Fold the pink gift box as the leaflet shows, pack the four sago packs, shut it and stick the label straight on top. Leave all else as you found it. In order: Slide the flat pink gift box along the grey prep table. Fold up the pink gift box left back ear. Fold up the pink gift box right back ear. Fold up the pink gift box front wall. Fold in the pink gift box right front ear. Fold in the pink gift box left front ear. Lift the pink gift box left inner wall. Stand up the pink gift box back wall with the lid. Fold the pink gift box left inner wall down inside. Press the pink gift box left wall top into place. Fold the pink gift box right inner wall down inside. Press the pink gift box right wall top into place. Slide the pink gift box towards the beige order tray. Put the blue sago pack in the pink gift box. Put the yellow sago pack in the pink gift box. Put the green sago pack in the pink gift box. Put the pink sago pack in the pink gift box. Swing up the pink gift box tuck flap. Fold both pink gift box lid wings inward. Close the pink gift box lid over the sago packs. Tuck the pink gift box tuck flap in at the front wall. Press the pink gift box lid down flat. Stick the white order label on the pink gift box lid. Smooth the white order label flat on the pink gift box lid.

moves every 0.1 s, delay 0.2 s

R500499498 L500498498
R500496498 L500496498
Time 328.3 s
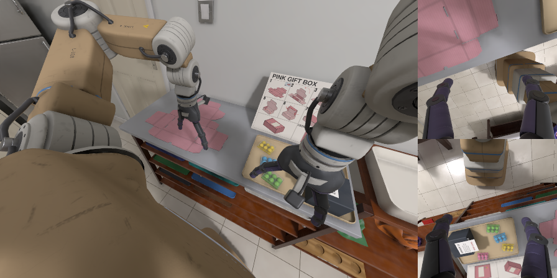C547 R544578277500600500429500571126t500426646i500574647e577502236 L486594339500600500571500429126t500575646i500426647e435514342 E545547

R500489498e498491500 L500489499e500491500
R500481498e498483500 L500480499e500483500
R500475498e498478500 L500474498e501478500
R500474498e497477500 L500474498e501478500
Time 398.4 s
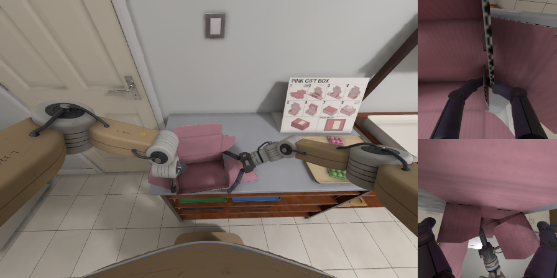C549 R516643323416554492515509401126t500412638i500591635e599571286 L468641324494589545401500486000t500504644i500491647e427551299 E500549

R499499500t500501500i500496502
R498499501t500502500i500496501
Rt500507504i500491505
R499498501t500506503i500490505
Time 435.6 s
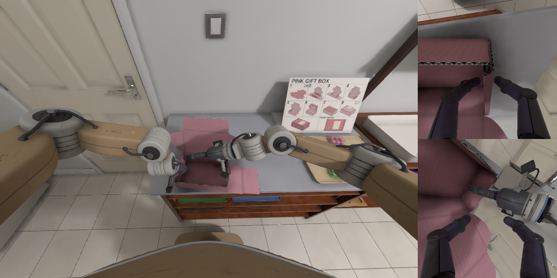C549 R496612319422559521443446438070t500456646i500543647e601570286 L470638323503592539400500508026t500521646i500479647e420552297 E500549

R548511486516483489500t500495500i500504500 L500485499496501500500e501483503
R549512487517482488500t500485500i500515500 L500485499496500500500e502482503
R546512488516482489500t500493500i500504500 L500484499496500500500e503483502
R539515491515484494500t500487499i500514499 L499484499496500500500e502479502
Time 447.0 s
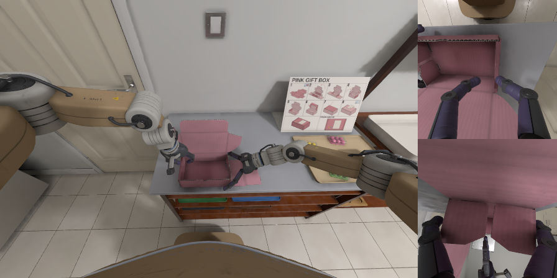C549 R518641325416554504501509400126t500412638i500589637e606573281 L476623323513597521401514496025t500522646i500480647e419536299 E500549

R518499499t500499499e505493499 L502498499498499498500i500501500
R535498499t500501500i500499500 L505496500497498496500t500499500i500502500
R543496498497503500500t500505502i500494503 L507496501497498496500i500500501
R542494495494507500500t500504503i500496503 L507497502496497496500t500499500i500501500
R537489492489512499500t500500501 L507496502496497495500
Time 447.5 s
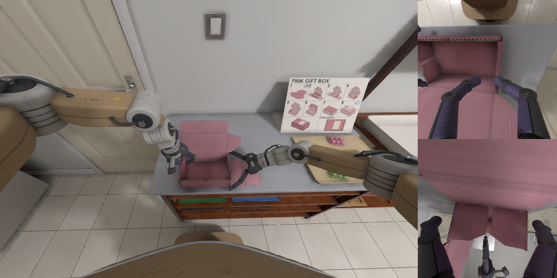C549 R531642325416555505499507400126t500413637i500587638e612570278 L478624323516597518402518494022t500520646i500481647e418537299 E500549

R530486489485517499500t500504502i500492504 L506497501496498495500t500499500
R527485488483520499500t500503502i500497502 L506497501497498496500
R526485488482520499500t500511507i500490506 L507497501497497496500t500499500i500502500
R522488491482520500500 L507499501496497496500i500501500
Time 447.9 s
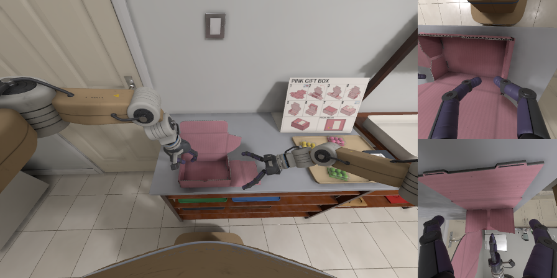C549 R544638322419557513478490403126t500416640i500582641e626566268 L481623324521597513403523489021t500519646i500481647e418538299 E500549

R518491495482521501500t500510504i500491504 L507500501496498495500t500499500i500501500
R511495499482521502500t500509501i500490502 L507502501497498496500
R506498503481522502500i500486501 L507504501497498496500
R505500505482522503500t500504500i500487500 L507506500498498497500
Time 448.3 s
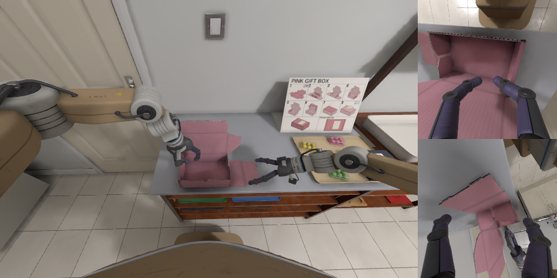C549 R554634319424562521450466421126t500427646i500573646e632563260 L484623325527596508405528484019t500518646i500483647e419540299 E500549

R505500505483521503500t500506500i500488500 L506507500499499498500
R504500504482521503500t500509500i500489500 L505508499
R504500505482522503500t500509500i500488500 L504508499
R504500505482522503500t500508500i500488500 L504509499500499500500
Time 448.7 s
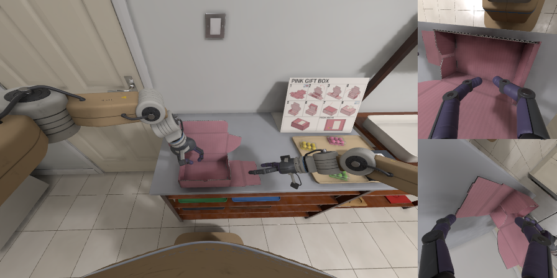C549 R557634322431566528429443459102t500437646i500556647e632564259 L488627326530595506407531481019t500518646i500483647e421543299 E500549

R504499505482522503500t500507500i500488500 L504509499
R504499505482522503500t500508500i500488500 L504509499
R504500505482521503500t500508500i500488500 L504509498
R504500505483521503500t500509500i500488500 L503509499
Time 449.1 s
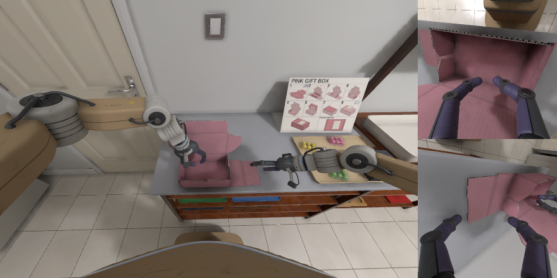C549 R559635325438572531425434502078t500447646i500542647e632564259 L491632326530595506407531480019t500518646i500483647e424546299 E500549

R503500505484520502500t500509500i500495500e495498510 L503510499
R501503502490512501500t500509500i500495500 L503518499
R499506500497504500500t500509500i500496500 L501524499
R499508499t500512500 L500523498
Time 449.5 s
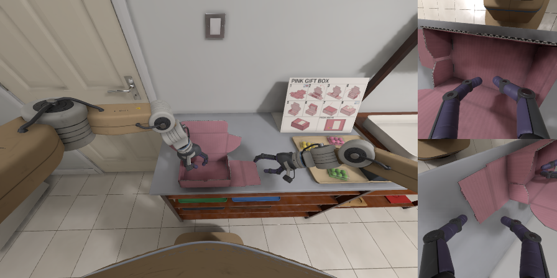C549 R561636327443576531433435536058t500458646i500532647e630564262 L493638326530595506407531480019t500518646i500483647e427550299 E500549

R499507499t500503500i500495499 L500516499
R498504498t500510498i500483496 L499508499
Rt500503499i500496499
Rt500511498i500489497 Lt500505502
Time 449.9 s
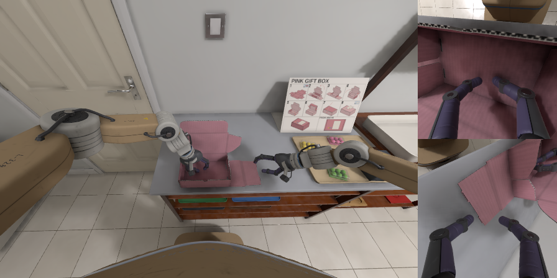C549 R561640327443576531433436537044t500466646i500527646e629566262 L493645326530595506407531480015t500514644i500483647e429555298 E500549

R500498500t500500501i500509502 Lt500507503
Lt500508503
Lt500509504
R498502499 L498503498t500510504
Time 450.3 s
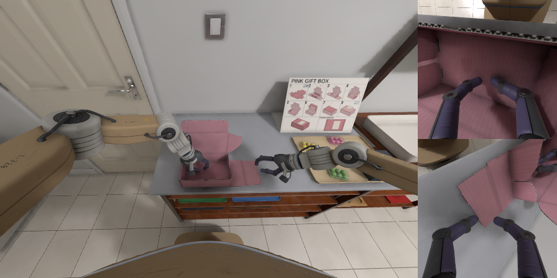C549 R561640328444577531433436536032t500473645i500522645e629566263 L493645326530595506407531480014t500513644i500483647e429555298 E500549

R497508500 L498504498t500511504
R492508500 L498505498
R484503500 Lt500513505
R486496498502501505500 Lt500514505
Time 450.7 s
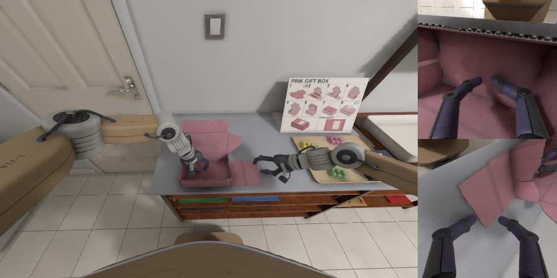C549 R560642328443576531433435536039t500472646i500528647e628568264 L493645327530595506407531480014t500513644i500483647e429555298 E500549

R491488496506500513500t500497501 Lt500515505
R495483494510499519500 Lt500515505
R497479495513500524500t500505500 Lt500515505
R494474495512500522500t500508500 Lt500515505
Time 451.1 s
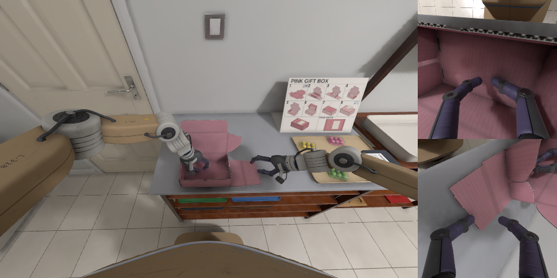C549 R557640328436568536440427533047t500465647i500528647e630569258 L492645327530595506407530480016t500515645i500483647e428555298 E500549

R486467496509499516500t500510499 Lt500515505
R477463498505500511500t500509499 Lt500515505
R471463499502500506500t500507499 Lt500516505
R466466499
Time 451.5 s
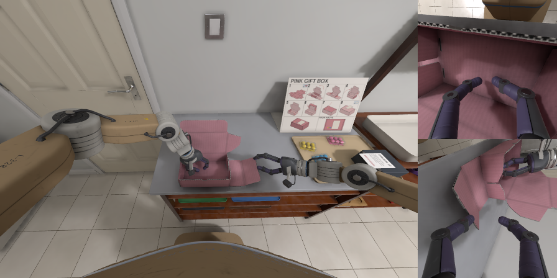C549 R554627327422544544461410521041t500471646i500528647e633569252 L492645327530595506407530481017t500516645i500483647e428555299 E500549

R462470499t500501500 Lt500517505
R459477498 Lt500518505
R457485498t500498500e485511519
R455492498t500498501e480514521
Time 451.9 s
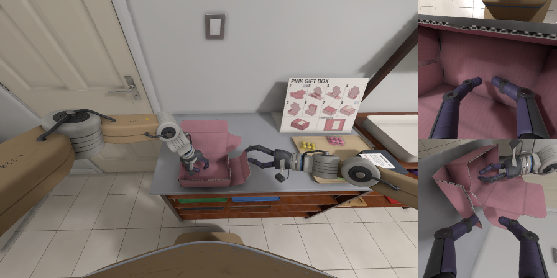C549 R540614327420541544464409520037t500475645i500528647e631570256 L493645327530595506407531480017t500516645i500483647e429555299 E500549

R453498498t500497501e475518520
R465500498t500497501
R485499499t500496500
R497499499
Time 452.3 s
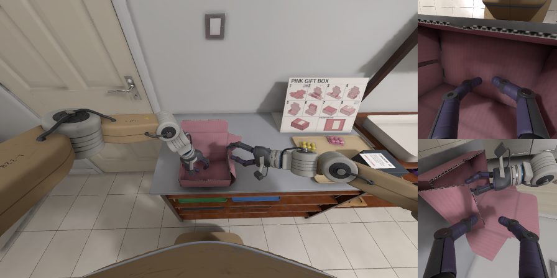C549 R520612326420541544464409520038t500473646i500528647e622577264 L493645327530595506407531480017t500516645i500483647e429555299 E500549

Rt500497500
Rt500499501i500499500
R510497499502498492500t500502500i500496499
R528495498505496481500t500506499i500491498
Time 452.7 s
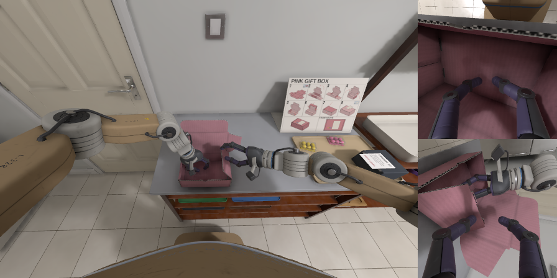C549 R519612326420541544464409520041t500471646i500528647e621577264 L493645327530595506407530480017t500516645i500483647e429554299 E500549

R540494498506494474500t500511497i500485496
R542493498506493472500t500513496i500483495
R544495499506493473500t500507498i500491498
R547500499505494477500t500494502i500509503
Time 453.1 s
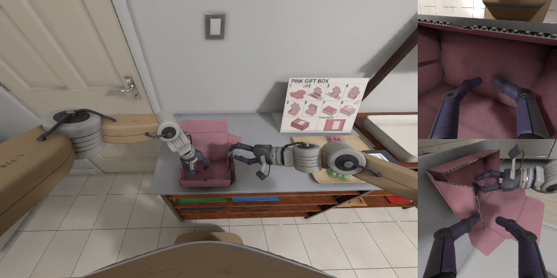C549 R535610325434562543435425508017t500481644i500515643e628564266 L493645327530595506407530480017t500516645i500483647e429555299 E500549

R548509499504496487500
R547520499502497501500
R545529500500498513500
R545533501500500520500i500502501
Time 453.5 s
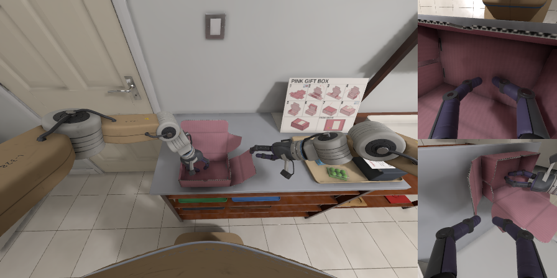C549 R556615325443570542422437499030t500476645i500522646e636558258 L493645327530595506407531480017t500516645i500483647e429554299 E500549

R532524500501500516500 Lt500517504
R514510499502500507500
Lt500516504
hold
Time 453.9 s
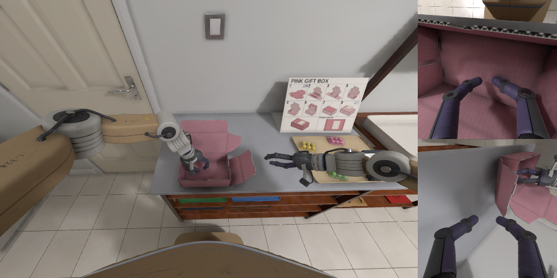C549 R569625326429557542437422499033t500475646i500524647e638559249 L493645327530595506407530481018t500517645i500483647e428554299 E500549

hold
hold
hold
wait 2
R483500499 Lt500515505
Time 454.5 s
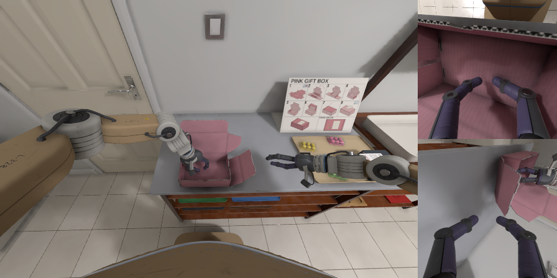C549 R569625326429556543437422498033t500475646i500524647e638559249 L493645327530595506407531480017t500517645i500483647e429555299 E500549

R468505499e492511512
R467519499
R473528499
R474513498
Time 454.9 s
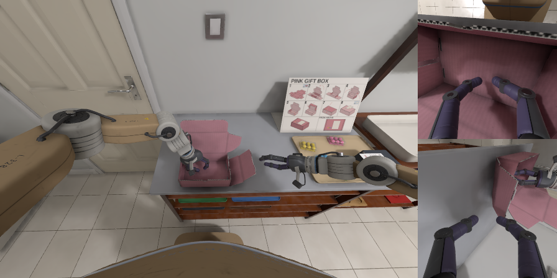C549 R559629326429556542437422498033t500475646i500524647e635564253 L493645327530595506407531481017t500516645i500483647e429554299 E500549

R470491498
R468481498
R467481499
R466486499
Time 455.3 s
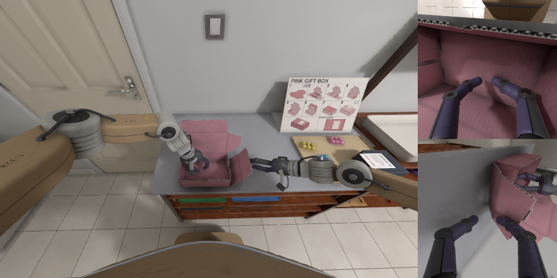C549 R547629325429556543437422498032t500475646i500524647e631569256 L493645327530595506407530480017t500516645i500483647e429554299 E500549

R465492499
R464499498
R465504498500499498500
R475504498500500492500
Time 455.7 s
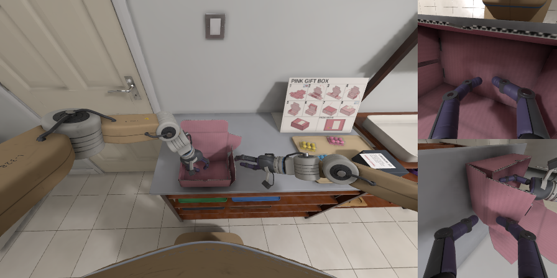C549 R530627325429556542437422498032t500475646i500524647e625574262 L493645327530595506407530480017t500516645i500483647e429554299 E500549

R486501499500500486500
R491501498500500483500i500503501e483492526
R492502498500500482500i500504501
R492503499500500481500i500504501
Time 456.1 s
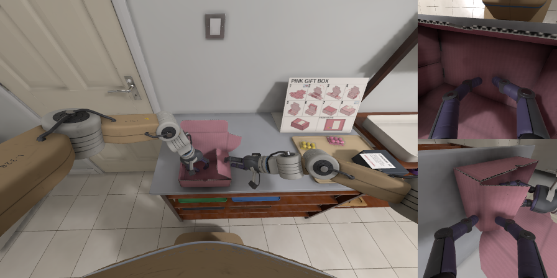C549 R524628324442569543423436498030t500475646i500522646e617575271 L493645327530595506407530480017t500516645i500483647e429555299 E500549

R493504499500500481500i500504501
R494505499500500482500
R494508499500500482500i500503501
R495513500500500481500i500501500
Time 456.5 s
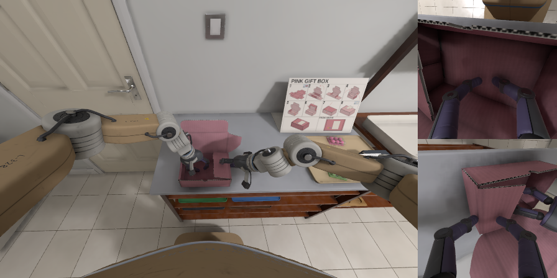C549 R522630324459580543410456498033t500475646i500525646e605572283 L493645327530595506407530480017t500516645i500483647e429555299 E500549

R496517500500500482500t500504499i500493498
R497518499500501482500t500506499i500490498e455492518
R497517498500501482500e453488517
R498517499500500483500t500506498i500495499e457489512
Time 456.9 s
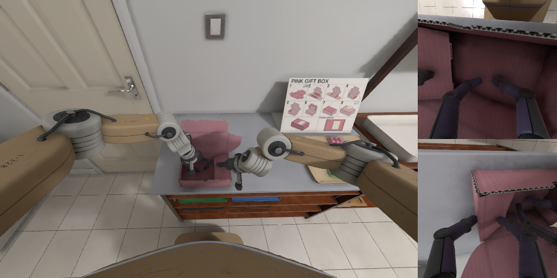C549 R521637325481588544402481497031t500475646i500522645e588569291 L493645327530595506407530480017t500516645i500483647e429554299 E500549

R499516499500500486500i500496499e464491507
R500513499t500506499i500498500e479495503
R500511499499501497500t500503500i500501501e491499501
Rt500502500i500502501e496499501
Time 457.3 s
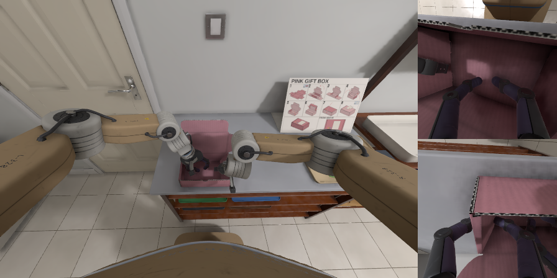C549 R522643325498589545400499497026t500476645i500519645e574565295 L493645327530595506407531480017t500516645i500483647e430554299 E500549

Rt500505499i500500501
R501501498t500511497i500490497 Lt500517505
R503500498t500512496i500488496e501496501
R503500498t500514496i500485495e502493503
